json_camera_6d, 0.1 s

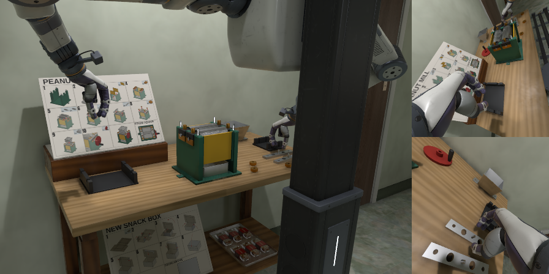R 319 33 1457, -1 96 28, -56 -24 79, 39, tips 15 20 124, 23 74 125, 6 74 125, -10 41 66, -22 39 59. L -322 -70 994, -1 96 28, -38 26 -89, 17, tips 15 -31 124, 24 -63 126, 7 -63 125, -10 -40 66, -21 -39 60. Base. Camera 1261, 1 -96 -28
{"right": {"position": [0.319, 0.033, 1.457], "rotation": [-0.829, 0.144, -0.540, -0.559, -0.236, 0.795], "gripper": 0.039, "thumb": [0.015, 0.020, 0.124], "index": [0.023, 0.074, 0.125], "middle": [0.006, 0.074, 0.125], "ring": [-0.010, 0.041, 0.066], "little": [-0.022, 0.039, 0.059]}, "left": {"position": [-0.322, -0.070, 0.994], "rotation": [0.925, 0.120, -0.361, -0.380, 0.255, -0.889], "gripper": 0.017, "thumb": [0.015, -0.031, 0.124], "index": [0.024, -0.063, 0.126], "middle": [0.007, -0.063, 0.125], "ring": [-0.010, -0.040, 0.066], "little": [-0.021, -0.039, 0.060]}, "base": [0.000, 0.000, 0.000]}

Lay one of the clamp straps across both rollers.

{"right": {"position": [0.319, 0.033, 1.457], "rotation": [-0.829, 0.144, -0.540, -0.559, -0.236, 0.795], "gripper": 0.039, "thumb": [0.015, 0.020, 0.124], "index": [0.023, 0.074, 0.125], "middle": [0.006, 0.074, 0.125], "ring": [-0.010, 0.041, 0.066], "little": [-0.022, 0.039, 0.059]}, "left": {"position": [-0.323, -0.069, 0.994], "rotation": [0.925, 0.120, -0.362, -0.381, 0.252, -0.890], "gripper": 0.017, "thumb": [0.015, -0.032, 0.124], "index": [0.024, -0.063, 0.126], "middle": [0.007, -0.063, 0.125], "ring": [-0.010, -0.040, 0.066], "little": [-0.021, -0.039, 0.060]}, "base": [0.000, 0.000, 0.000]}
